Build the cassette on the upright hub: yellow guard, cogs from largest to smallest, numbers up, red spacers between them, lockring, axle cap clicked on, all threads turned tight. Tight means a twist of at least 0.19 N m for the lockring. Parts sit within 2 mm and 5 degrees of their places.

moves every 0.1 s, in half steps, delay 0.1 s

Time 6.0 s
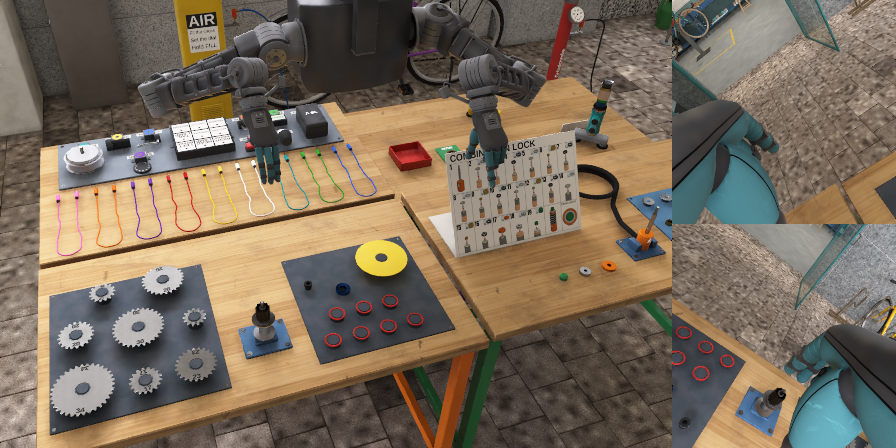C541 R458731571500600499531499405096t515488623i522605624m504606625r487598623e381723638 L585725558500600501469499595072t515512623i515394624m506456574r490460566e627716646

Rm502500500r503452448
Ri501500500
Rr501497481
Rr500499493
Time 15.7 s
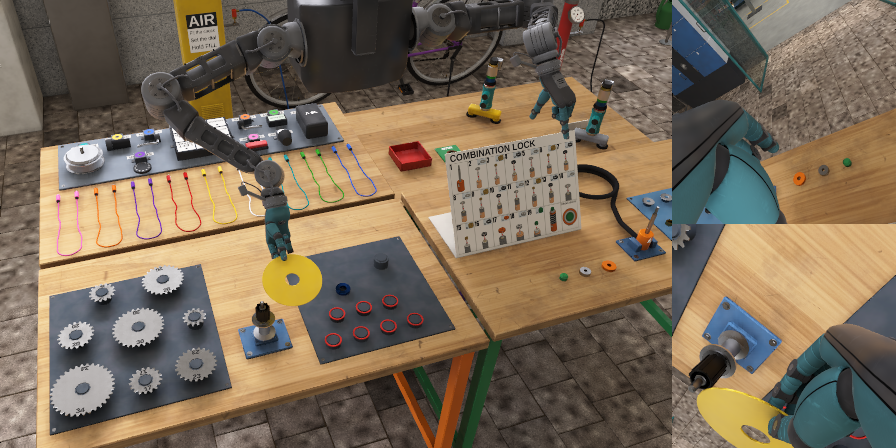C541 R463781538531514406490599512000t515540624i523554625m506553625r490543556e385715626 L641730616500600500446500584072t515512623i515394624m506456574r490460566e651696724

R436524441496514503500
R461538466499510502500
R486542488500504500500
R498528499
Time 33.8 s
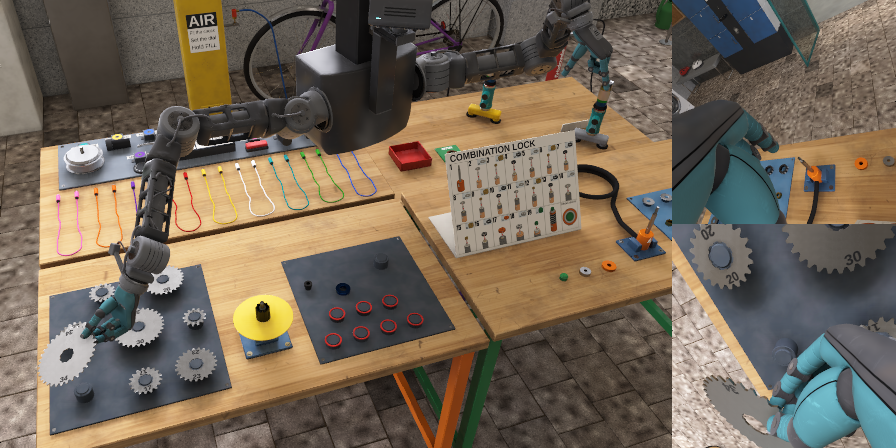C541 R363778479434515426510599511000t517541623i523554624m508552624r489543556e400721594 L664705632500600500426500567072t515512623i515394624m506456574r490460566e655725707

R500476500
hold
hold
hold
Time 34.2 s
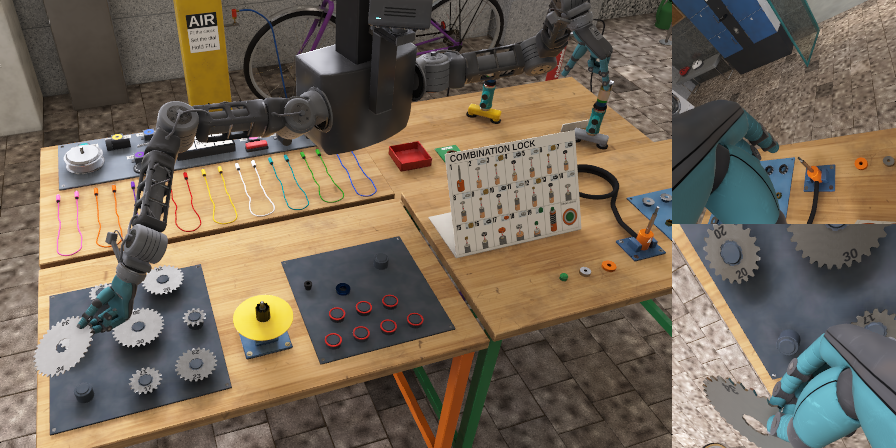C541 R363774479434515426510599511000t517541623i523554624m508552624r489543556e399721595 L664705632500600500426500567072t515512623i515394624m506456574r490460566e655725707

R498496499 L498498499
R498488499e500490500 L500488500e499484502
R500474500e500476500 L500474500e500470504
R500460500e499462502 L500460500e500460500
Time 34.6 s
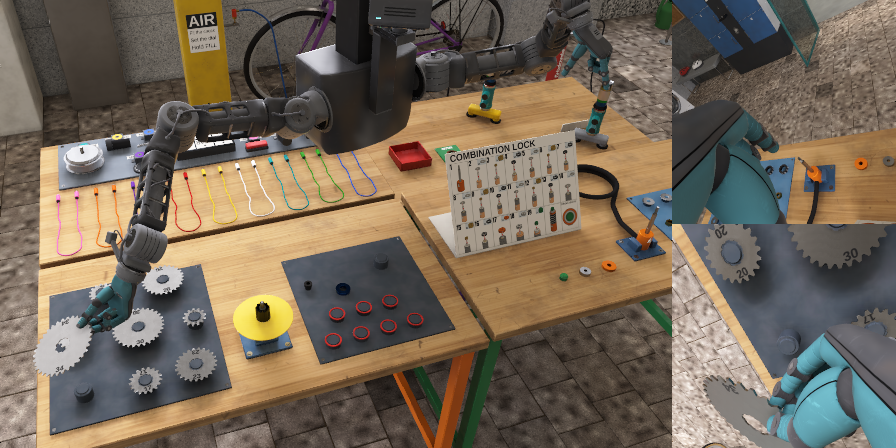C541 R363772479434514426509599511000t517541623i523554624m508552624r489543556e399718595 L664703632500600500426500567072t515512623i515394624m506456574r490460566e655722708

R501450498t497522490e499456502 L500452500e501456494
R499446497e499454502 L501448498e500452496
R498448499e500452500 L501450498e499450497
R500454500e500454500 L498456499e500454500
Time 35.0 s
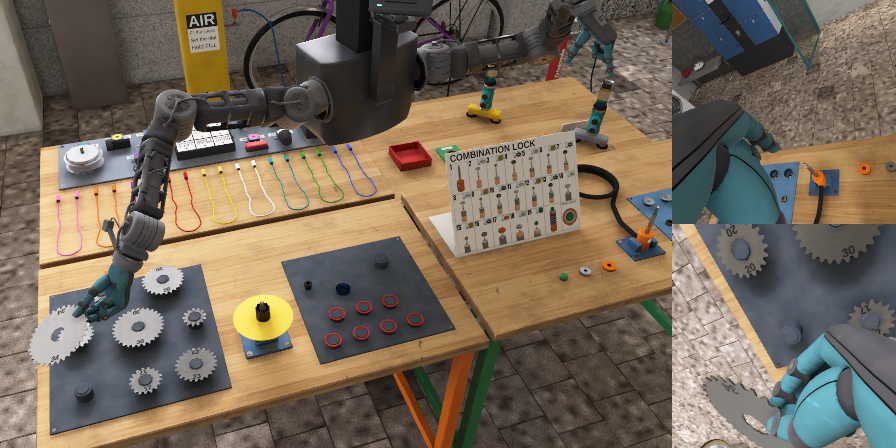C541 R363762479434514426509599511000t516541624i523553624m508552624r489543556e399709595 L664693632500600500426500567072t515512623i515394624m506456574r490460566e655712707

R500454500e499454502 L498456499e501456498
R500454500e500454500 L500454500e500454500
R500456500e500456500 L500456500e499456502
R500458500e500458500 L500460500e500460500
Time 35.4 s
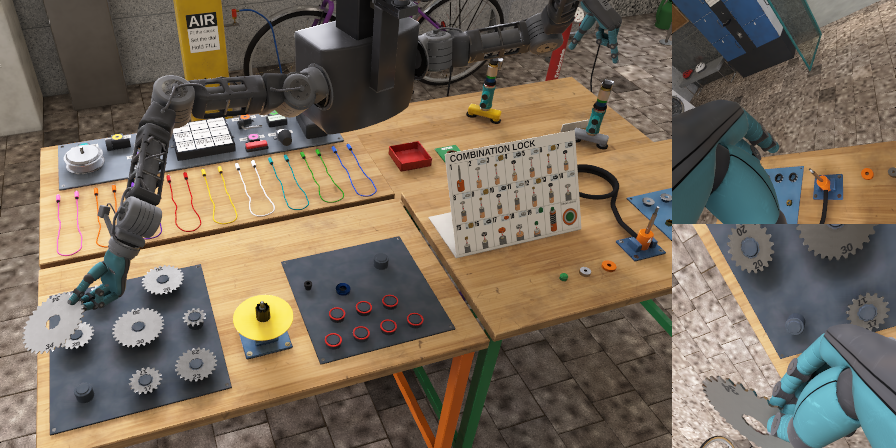C541 R363752479434514426509599511000t516541624i523553624m508552624r489543556e399700595 L664683632500600500426500567072t515512623i515394624m506456574r490460566e655702707

R498458499e500458500 L500458500e500458500
R498456499e500456500 L500458500e499458502
R500458500e500458500 L500460500e499460502
R500462500e500462500 L500462500e500462500
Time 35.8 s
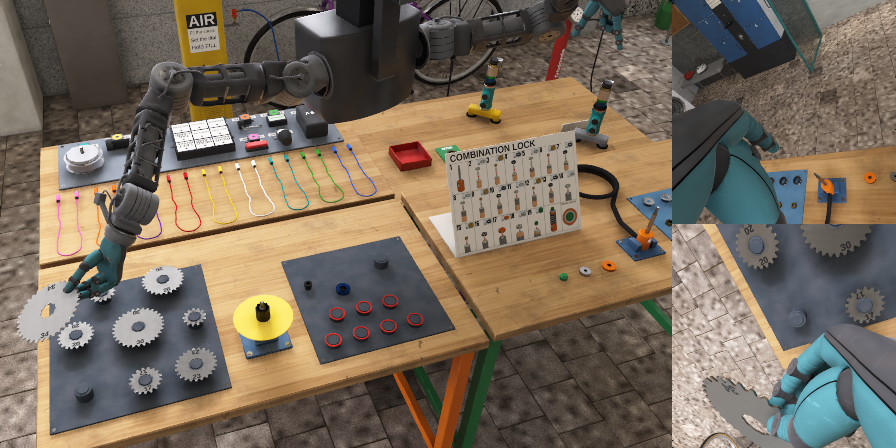C541 R363744479434514426509599511000t516541624i523553624m508552624r489543556e399691595 L664675632500600500426500567072t515512623i515394624m506456574r490460566e655694707

R500466500e500464500 L500466500e501464503
R500476500e499466497 L500478500e500470509
hold
hold
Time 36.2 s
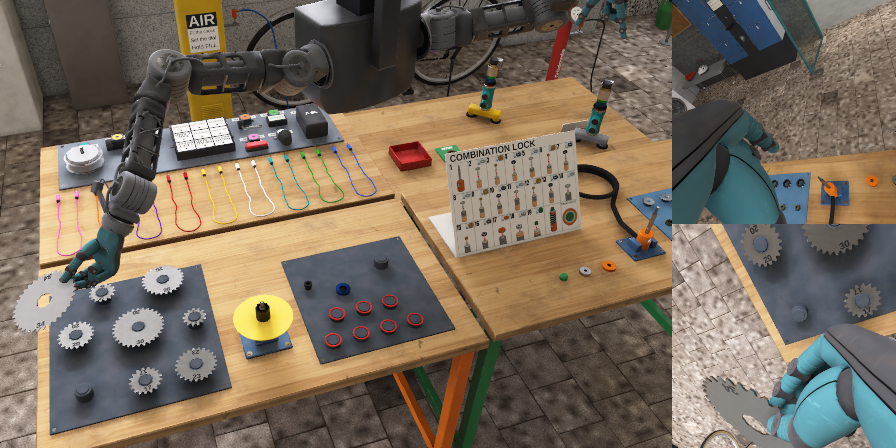C541 R363738479434514426510599511000t516541624i523553624m508552624r489543556e399684595 L664669632500600500426500567072t515512623i515394624m506456574r490460566e655688708

R500500500499500502500 L500500500
Rt496522490i499495498
hold
R498498499 B500500499
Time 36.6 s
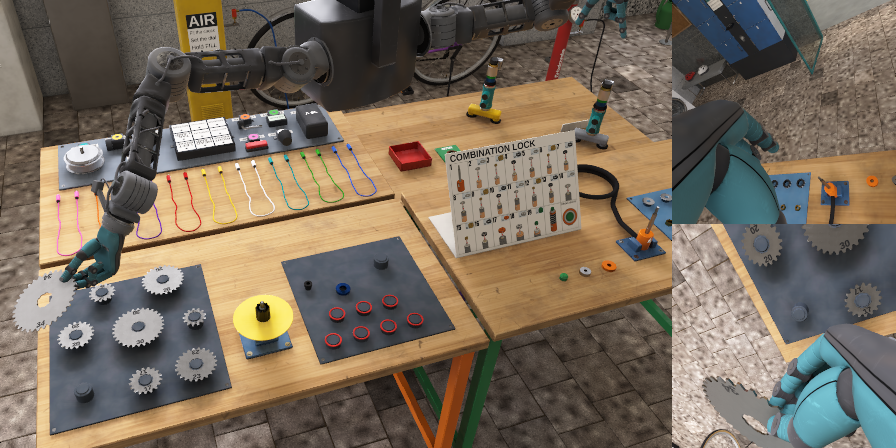C541 R363738479434514426509599511000t516541624i523553624m508552624r489543556e399685595 L664669632500600500426500567072t515512623i515394624m506456574r490460566e655688708

B500500493
B500500483
B500500471
B500500459
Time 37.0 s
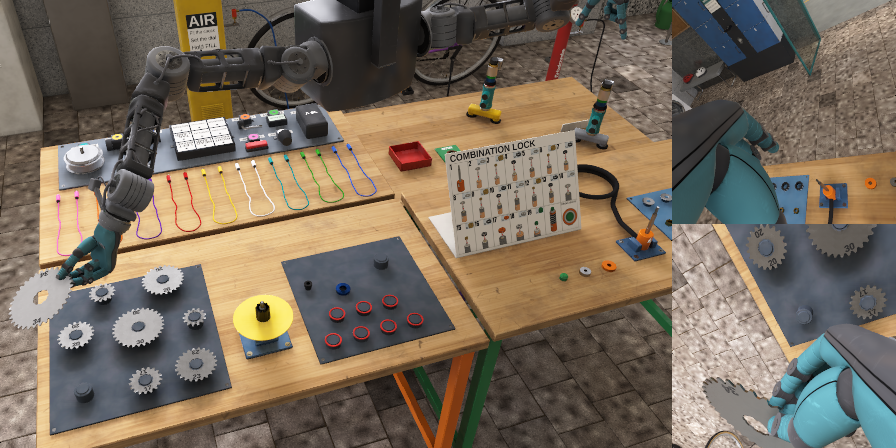C541 R357738484431514429509599510000t516541624i523553624m508552624r489543556e396685600 L663669628500600500428500569072t515512623i515394624m506456574r490460566e656688702

B500500448
B500500439
B500500432
B500500426
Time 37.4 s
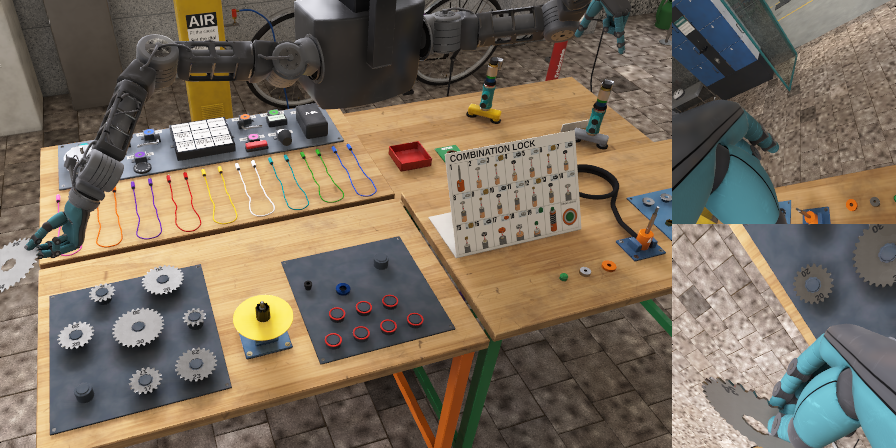C541 R329738511421514440511599509000t516541624i523553624m508552624r489543556e385685622 L654669606500600500440500580072t515512623i515394624m506456574r490460566e659688678

B500500422
B500500419
B500500418
B500500419
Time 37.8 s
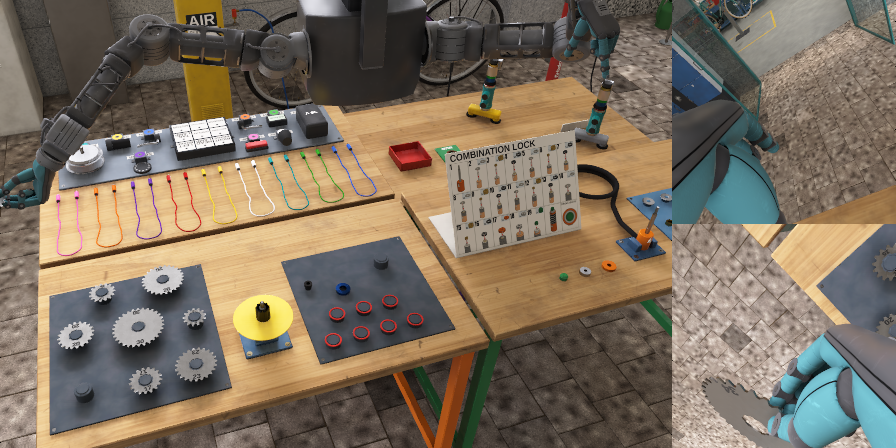C541 R297738558410514459512599506000t516541624i523553624m508552624r489543556e377685653 L635669576500600500459500591072t515512623i515394624m506456574r490460566e656688645

B500500423
B500499428
B500499434
B500500442
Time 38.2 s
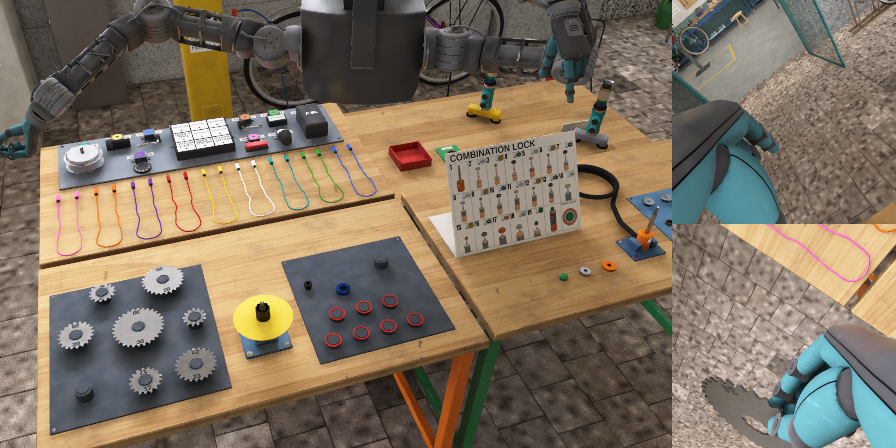C541 R277738609403514480514599503000t516541624i523553624m508552624r489543556e375685684 L610669553500600500480500598072t515512623i515394624m506456574r490460566e646688616

Ri500496499m497488494 B500501452
B500500463
B500500474
Rm502490495 B500500486
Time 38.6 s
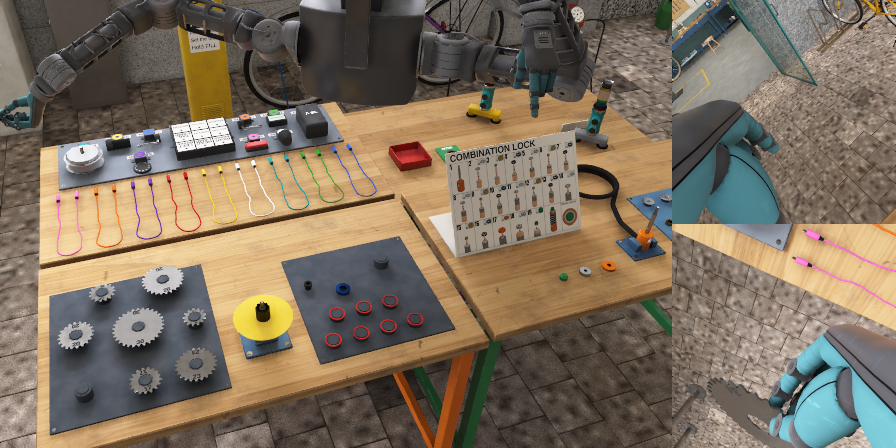C541 R270738641401514493514599501000t513541624i524555625m502551624r489543556e378685700 L594669542500600500493500600072t515512623i515394624m506456574r490460566e639688601

hold
hold
hold
Ri498494497
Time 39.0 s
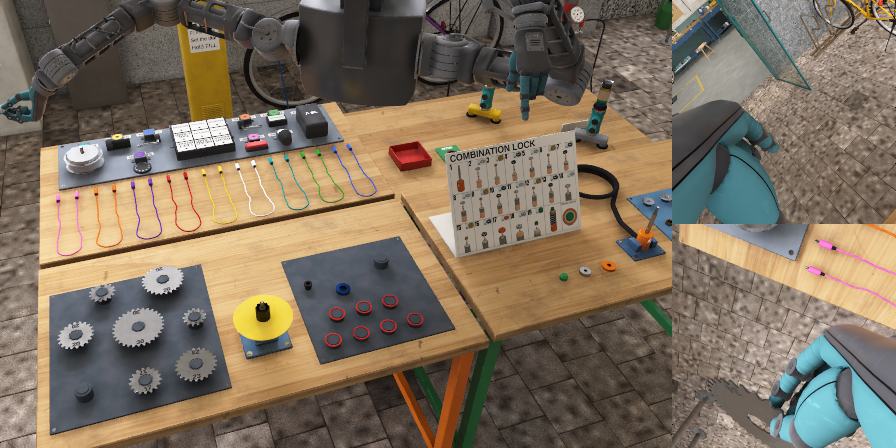C541 R270738644401514495514599501000t513541623i524555625m504552625r489543556e378685701 L592669541500600500495500600072t515512623i515394624m506456574r490460566e639688601

hold
hold
R523504487500496500500 L491524500t500489502i500511502e512502515
R546510472502494501500 L481548501500502500500e519508524
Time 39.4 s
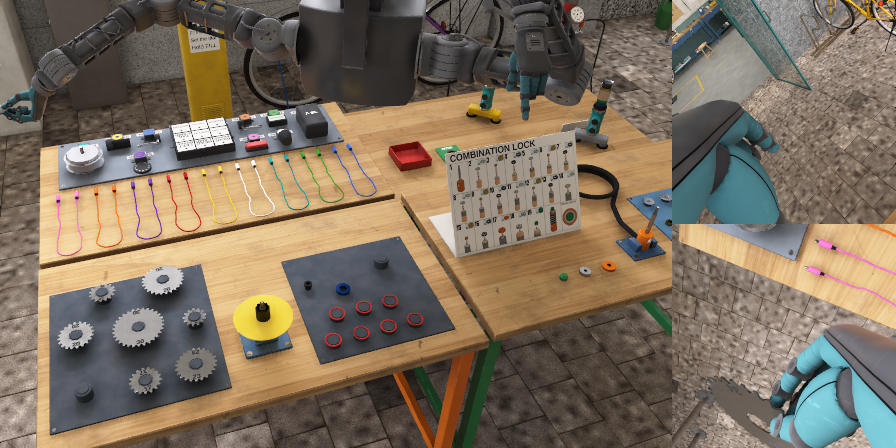C541 R270738644401514495514599501000t513541623i524555624m504552625r489543556e378684701 L592669541500600500495500600071t515512623i515395624m506456574r490460566e639688602

R558514467502492501500 L475568500t500488500i500513499e524518528
R557514465501492503500 L469576499500502500500t500491496i500511492
R571514456501490503500 L464588499500504500500t500491492i500512486
R586518448502488501500 L462598500t501488484i501511485
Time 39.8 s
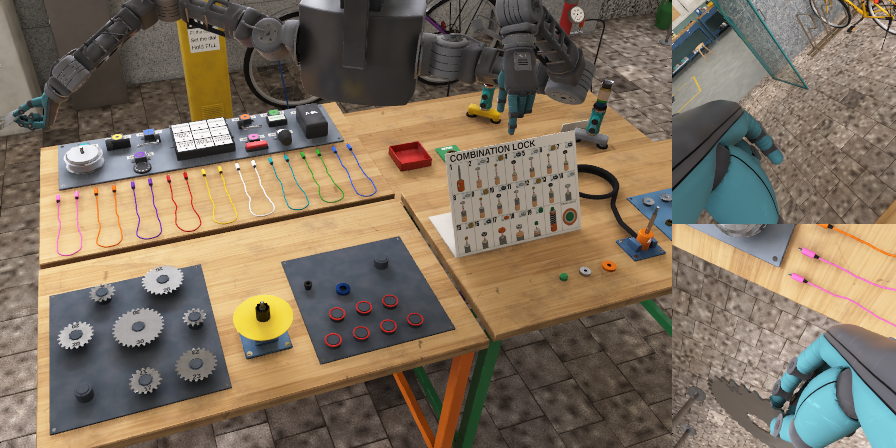C541 R282741637401513489513599503000t513541623i524555624m504552625r489543556e380681704 L586683541501600500496500600045t515495623i515415620m506456574r490460566e644693607

R594522441502486501500t500522490i498493497m501489494 L462604500500504500500t500490486i501509490
R594522441502486501500 L460604499499504502500t500491491i500503496
R594522441502486501500 L459604501501504503500t500496496i500502499
R596522442502486501500e496512495 L459604501t500497499
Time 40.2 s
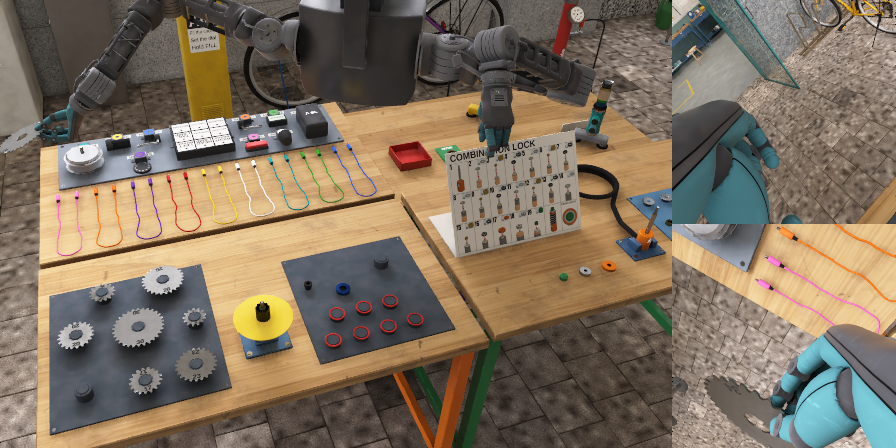C541 R302745624403513479512599505000t514541623i523554624m507552625r489543556e380680704 L578705541500600500499500600027t516482607i516425608m506456574r490460566e646698611

R597522440502486501500e492518489 L460604499500504500500t500499499i500502499
R597522440502486501500e489526483 L460604499t500496499i500504499m500500498r500500498
R597522440502486501500 L460604499500504500500t501500500i500501500m500501500r500501500
R597522440502486501500 L459604501500504500500t500498500i500503500m500500499r500500499
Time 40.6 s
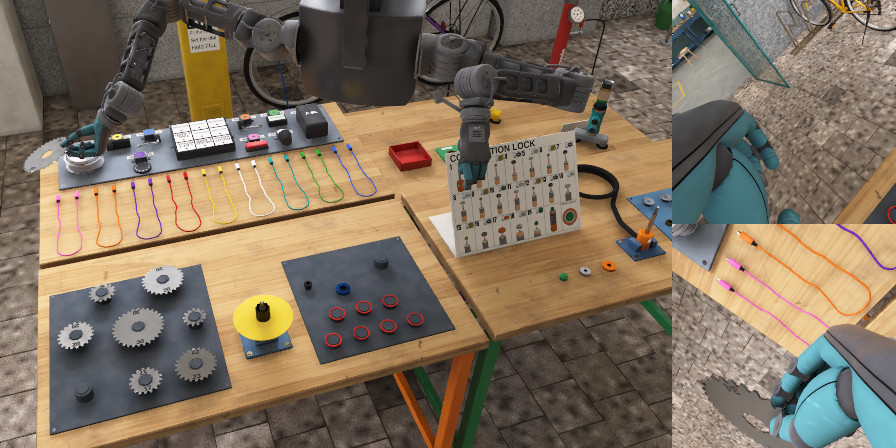C541 R322750612405513470511599508000t514541623i523554624m507552625r489543556e378685700 L569727541500600500501500600022t516479606i517428607m506456573r490460565e646702610

R594522441502486501500 L457604500499504502500t500501501i500498501m500500501r500500501
R594522441501486503500 L457604500499504502500t500501500
R597522440501484503500t501522490i499494498m498488493 L460604499500504500500
R597524440502484501500 L460604499500504500500
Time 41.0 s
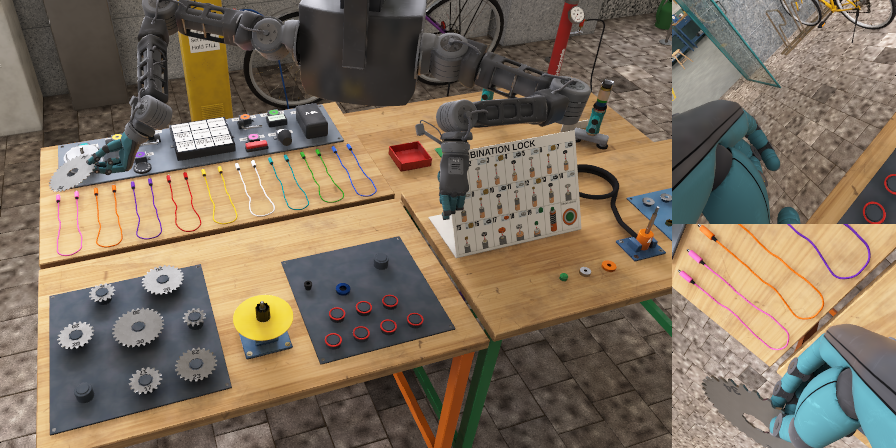C541 R342755599409512461509599510000t514541623i523554624m507552625r489543556e375694693 L561749542500600500504500600023t516480606i517426608m506457574r490460566e643710607

R597522440502486501500 L459604501
R597522440502486501500 L459604501500504500500e475540478
R597522440502486501500 L460604499e472538476
R595522439501486503500 L460604499498504499500
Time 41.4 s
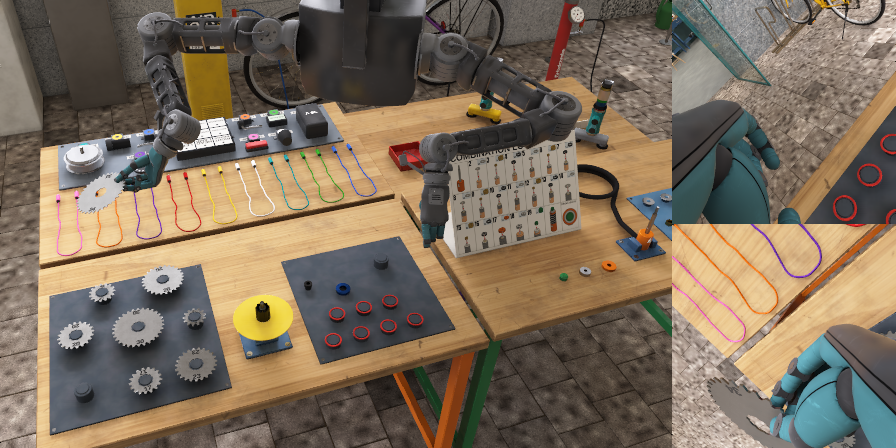C541 R363760586414513451508599513000t514541623i523555624m505552624r489543556e373708681 L553770542500600500507499600024t517480606i517426608m506457574r490460566e638718602

R594522441501486503500 L459604501
R596522442502484501500 L459604501499504502500
R596522442502484501500e525564427 L462602500499504502500
R597522440501486503500e529558423 L462602500500504500500
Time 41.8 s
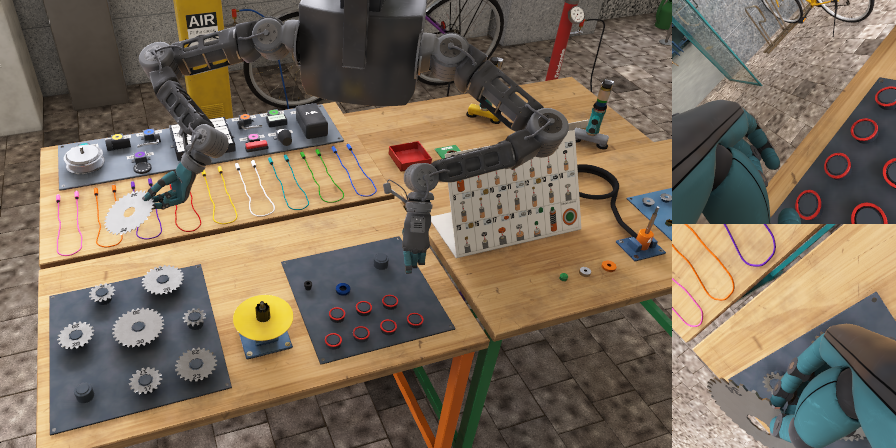C541 R383764573419513443505599515000t514541623i523555624m505552624r489543556e377723666 L544792542500600500510500600024t517480606i517426608m506457574r490460566e630729598

R597522440499486502500e537556422 L463596501
R597522440500486500500 L466588500499502502500t499504501i499496500
R596522442502486501500 L479570500499502502500
R597522440502486501500 L491550500
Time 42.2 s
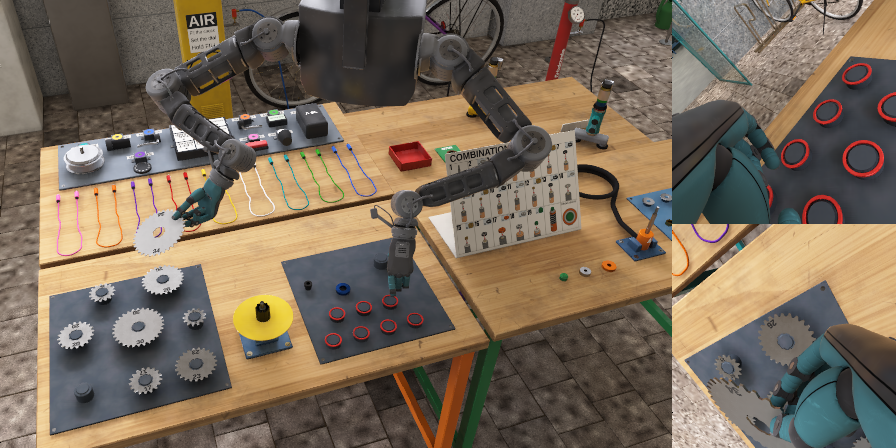C541 R403769560425513435503599516000t514541623i523555624m505552624r489543556e385734650 L537812542500600500511500599027t516482607i516424608m506457574r490460566e622739597

R597524440502484501500 L498524499t500501500
R597522440502484501500
R596522442502484501500
R597522440500486500500
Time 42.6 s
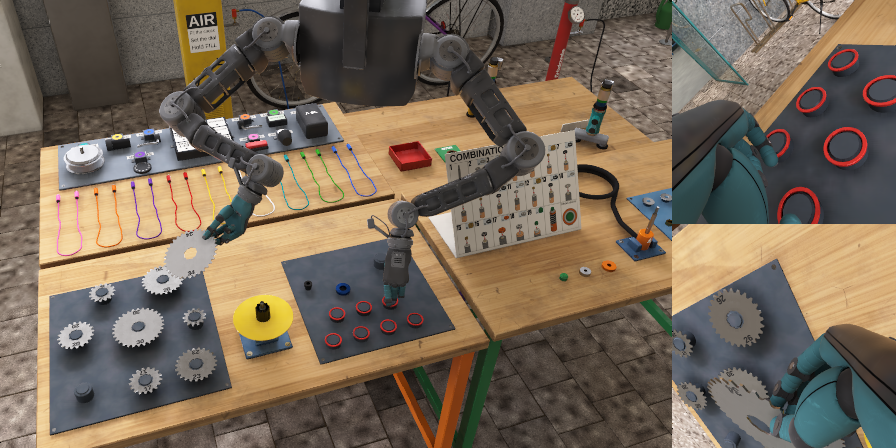C541 R424774548432514428501598518000t514541623i523555624m505552624r489543556e398742635 L536816542500600500512500599030t516484607i516422608m506457574r490460566e621740597

R595522439499486502500t502521490i499492497
R596522442501486503500
R596520442502484501500
R596522442502484501500
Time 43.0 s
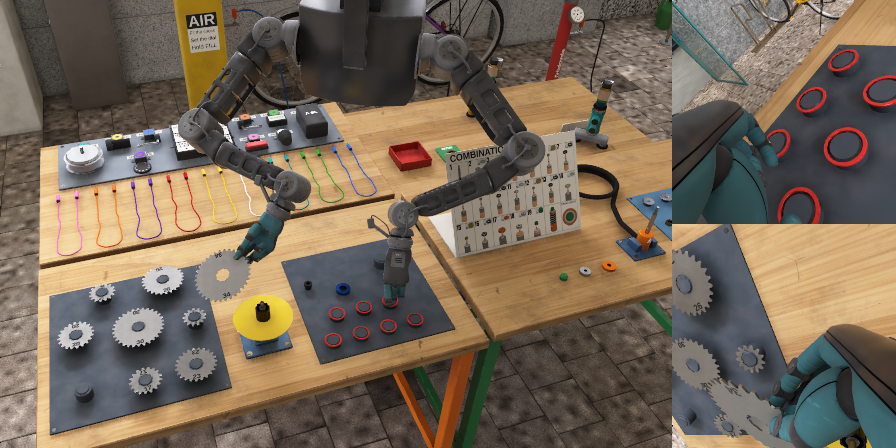C541 R444778535439513422498598518000t514541623i524554624m505552624r489543556e413745623 L536816542500600500512500599030t516484607i516422608m506457574r490460566e621740597

R591524444502486501500
R580528452499488502500
R551534468499492502500
R521538486
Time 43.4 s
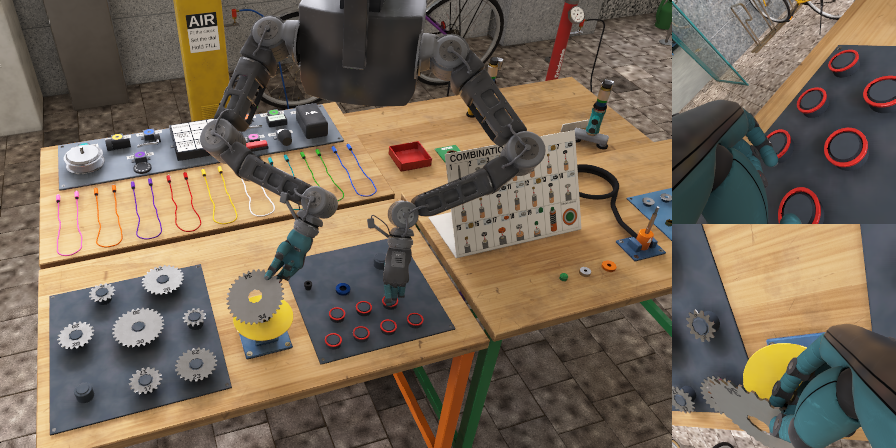C541 R462784523446513417495598519000t514541623i524554624m505552624r489543556e428746615 L536816542500600500512500599030t516484607i516422608m506457574r490460566e621740597

R503526499500498500500
hold
R500500500
hold
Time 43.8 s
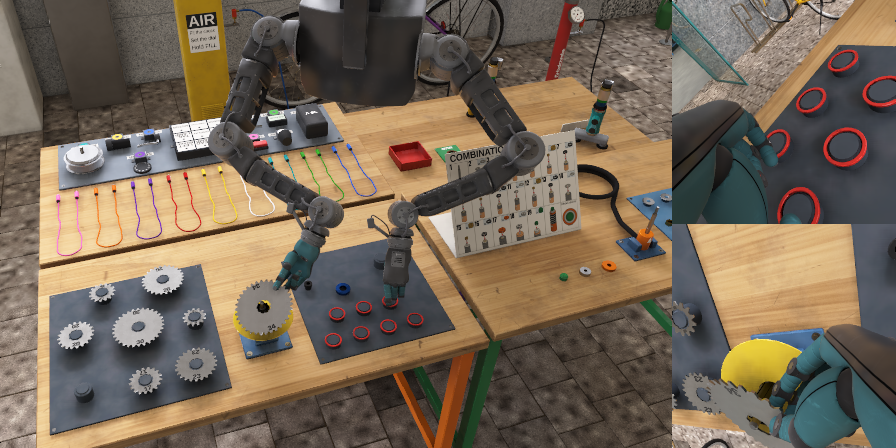C541 R463788523447513416495598519000t514541623i524554624m505552624r489543556e429747616 L536816542500600500512500599030t516484607i516422608m506457574r490460566e621740597

L500504500
L502516501e496498498
L504528505
L504522502
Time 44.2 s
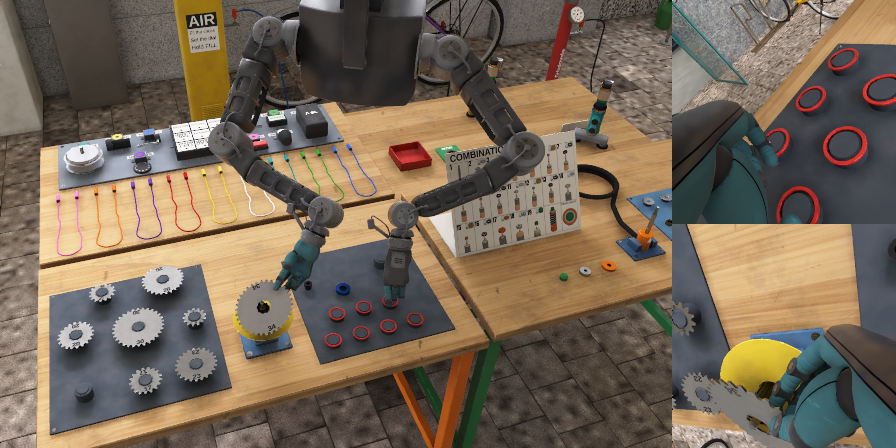C541 R463788523447514416495598519000t514541623i524554624m505552624r489543556e429747616 L537818542500600500512500599030t516484607i516422608m506457574r490460566e621740597

L504510502501500498500
L500500500
hold
R498500499 L500502500
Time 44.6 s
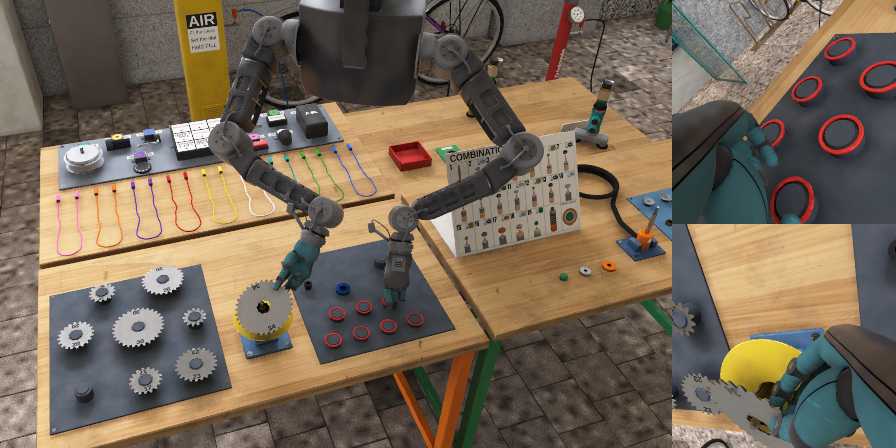C541 R463788523448514416495598519000t514541623i524554624m505552624r489543556e429747616 L537820543500600500512500599030t516484607i516422608m506457574r490460566e620740597

R495504502500502500500 L502514501
R489508503500504500500 L504526505t501497500i501505500
R493512505 L503524504t500495500i500501500
R499514506 L501514503t500496499i500503499m500500499r500500499
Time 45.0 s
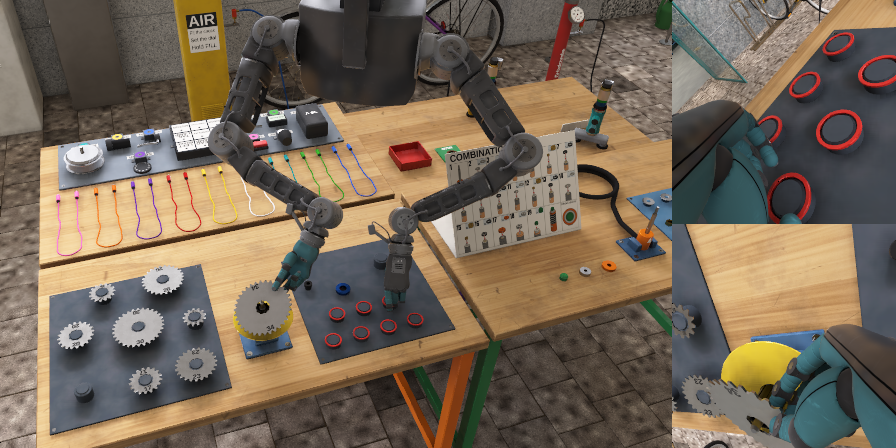C541 R462790523446514417495598519000t514541623i524554624m505552624r489543556e428748616 L538824543500600500512500599027t516482607i516425608m506457574r490460566e620742598

R503514506 Lt500496499i500505499m500500501r500500501
R505512507i498491496m500489494 Lt500502500i501505500m500500501r500500501
R505510507 Lt500501500i500501500
R505508507 Lt500497499i500501499m500500498r500500498
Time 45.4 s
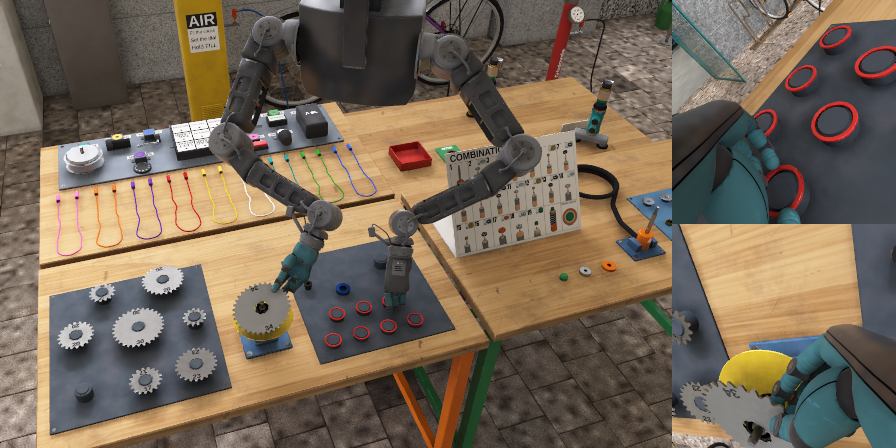C541 R463792524446513417495598519000t515541623i524554624m507552624r489543556e429749617 L538825543500600500512500599024t516481607i517428608m506457575r490460566e620742598

R503506506 Lt500495499i500501499m500500497r500500497
Rm497490495 Lt501495499i501503499m500500497r500500497
L500496500i501504499m500500497r500500497
L500490500m500500497r500500497
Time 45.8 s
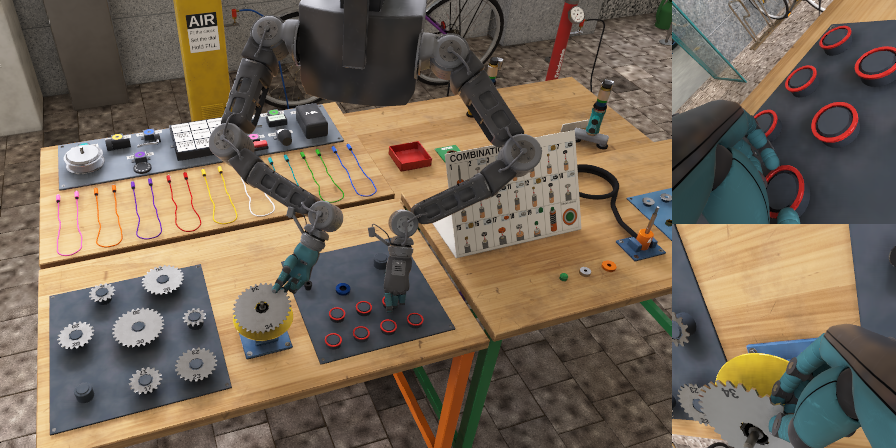C541 R463793524446513417495598519000t515541623i524554624m507552624r489543556e429749617 L538825543500600500512500599023t516480606i517427607m506457572r490460563e620742598

L500482500m500500497r500499498
L502476501t500495499i500505499m500500497r500499498
L502470501m500500497r500499498
L502468501t500494499i501507498m500500497r500499497
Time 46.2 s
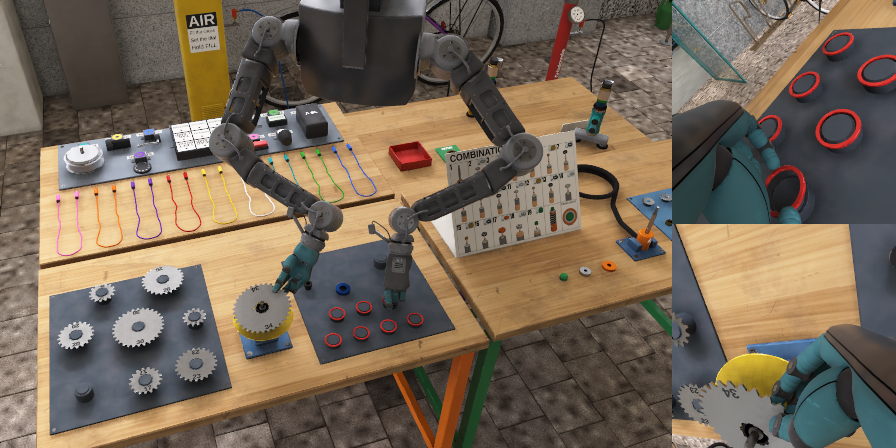C541 R463793524446513417495598519000t515541623i524554624m506552624r489543556e429749617 L537821543500600500512500599023t517479606i517427608m506456568r490459560e621740598

L502478501
Lt500493499m500499498r500499498
Rt502521490i497491496
hold
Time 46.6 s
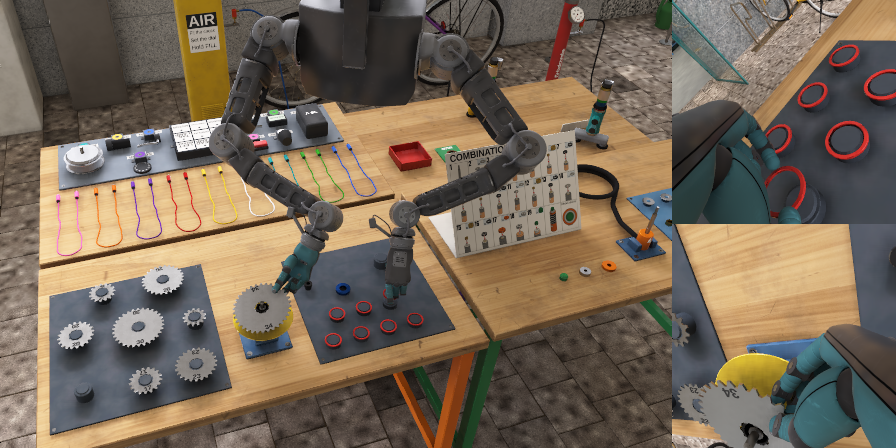C541 R463793524446513417495598519000t515541623i524554624m506552624r489543556e429749617 L538817543500600500512500599023t517479607i517427608m506456565r490458557e622739598

Lm500499498r500499499
hold
hold
hold
L501500503
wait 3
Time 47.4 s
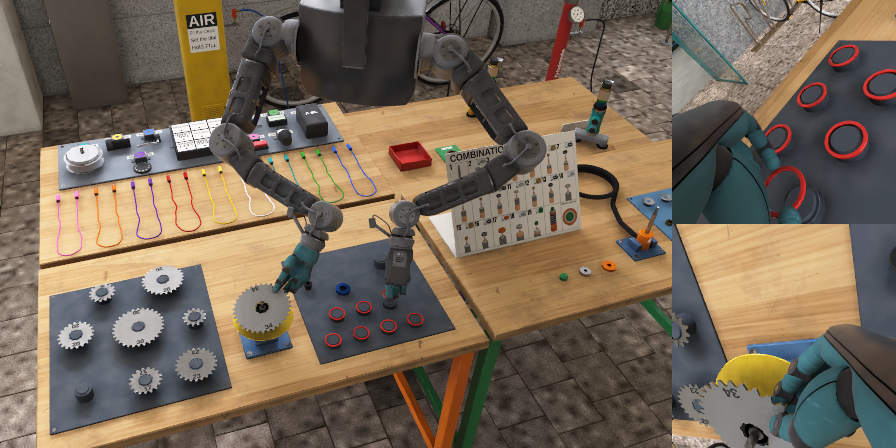C541 R463793525446513417495598519000t515541623i523554624m506552624r489543556e429749617 L538817543500600500512500599023t517479607i517427608m506455562r490456556e622739598

hold
R504502505
R504506505504500497500
R504508505507500495500
R505508503510502494500
R504508502513502493500t501515494i499493497m499492496
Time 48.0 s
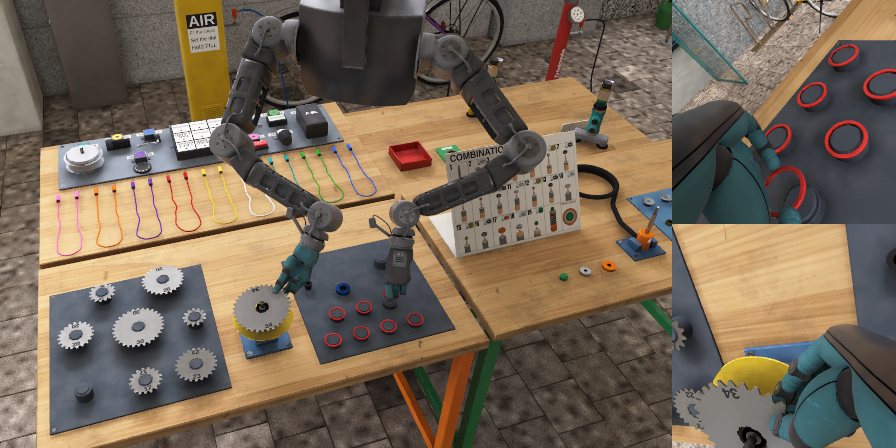C541 R463794525446518418498597523000t515542623i523555624m506552624r489543556e430749617 L538817543500600500512500599023t517479607i517427608m506455562r490456556e622739598

R502508501514502491500t500505498i500497499m500497499
R498504499513502489500t500499500i500501500m500501500
R496500495511502474500t500497500i500503500m500503500
R494498495512502461500t500497500i500504500m500504500
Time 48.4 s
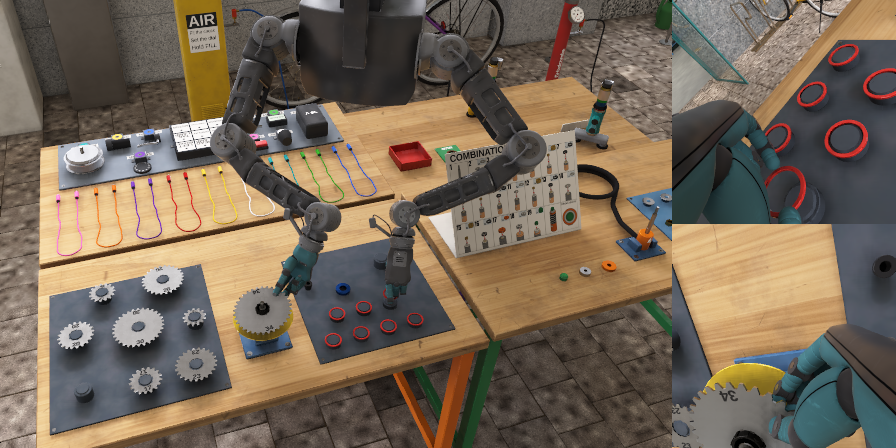C541 R463796524447531421508595531001t515540623i523556624m506554625r489543556e429749617 L538817544500600500512500599023t517479607i517427608m506455562r490456556e622739598

R494504495523502460500t500497500
R496510498536502467500i500499500m500501499 L496500498
R509506509542500472500t500498500i500499500m500503500r500499502 L485494494497502501500
R515500519543500475500r500499503 L466484487497506501500
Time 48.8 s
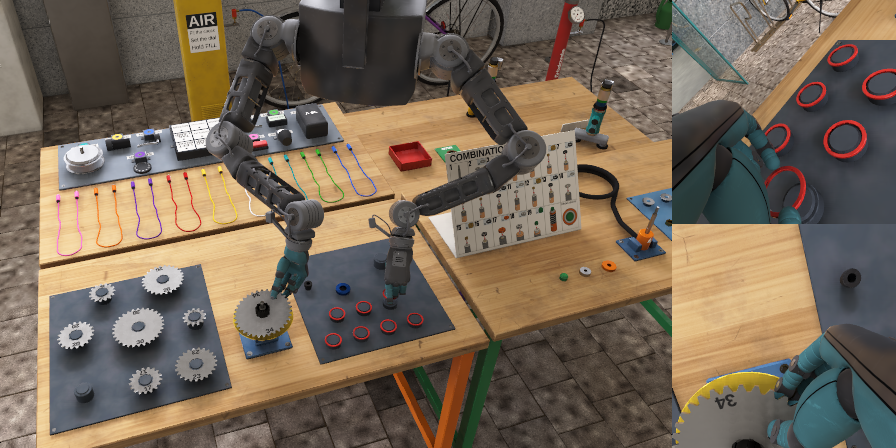C541 R463798525458559431531580550006t515537623i523558624m506557624r489543556e428747616 L537817543500600500512500599023t517479607i517427608m506455562r490456556e621740598

R512498520543500475500 L440474482496510503500e465502472
R507500513545500474500t500494501i500506501m500506500r501499504 L424468473494512503500e452502466
R503504506544500473500t500493501i501507501m500506500r501499505 L412462470492514503500e444504464
R503512504541500474500r500499505 L406460468492514503500e439504466
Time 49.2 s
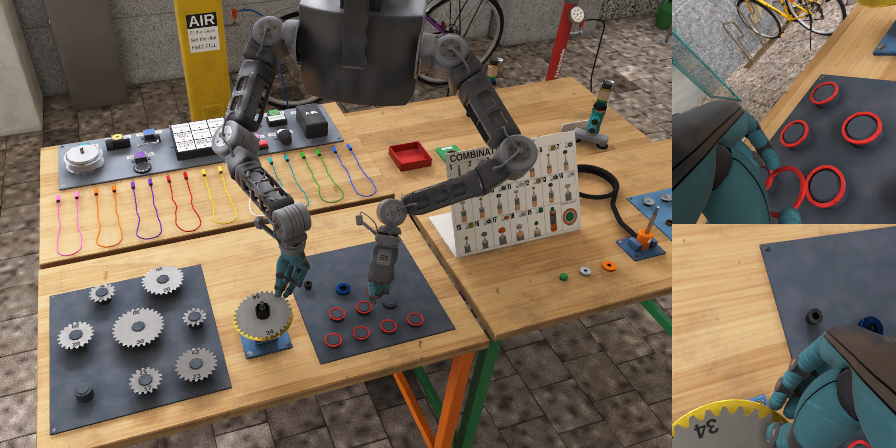C541 R466799529472584454544554572017t514531624i523563625m506563625r490541561e434743611 L522810538498600496520505598023t517479607i517427608m506455562r490456556e612740591

R501514503534502479500r500499504 L403460469491516504500e435502466
R500506500524500485500t501501500i500499500m500499500r500499503 L403460469491516504500e433498469
R498490499513500493500t501507499i499496499m500498499r500500501 L406460468491516504500e432496471
R491472500503500499500t500503500i500497500m500497500r500500501 L404460468491516504500e429494472
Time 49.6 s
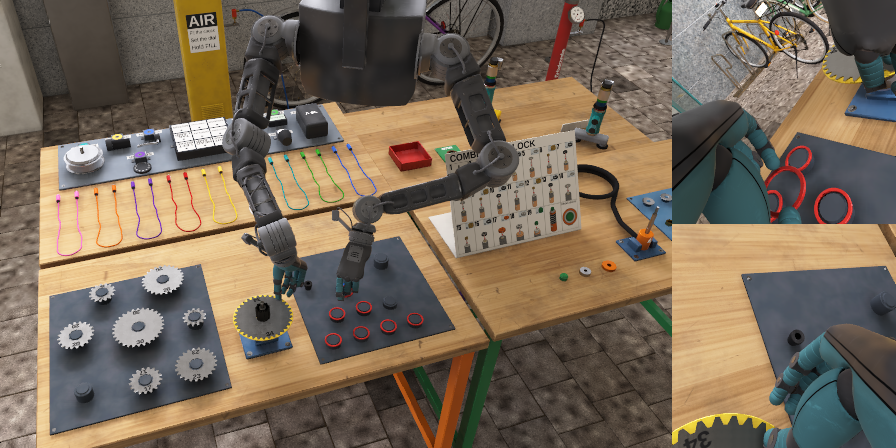C541 R466801530482594471549534580017t515532624i524563625m506564625r490540566e441738606 L502802531495599490531511594023t517479607i517427608m506455562r490456556e598740585

R470466502495502506500t501506498i500497499m500497499r500500499 L404462468491514504500e427492475
R444466502488502510500t500499501i500500501m500498501r500500501e434502517 L404460468493514505500e426488477
R417480504485502512500t500505499i500498499m500499499r500500499e416500526 L403458469491516504500e424484481
R401494504482504513500t500496501i500501500m500501501r500500501e413504536 L404460468491516504500
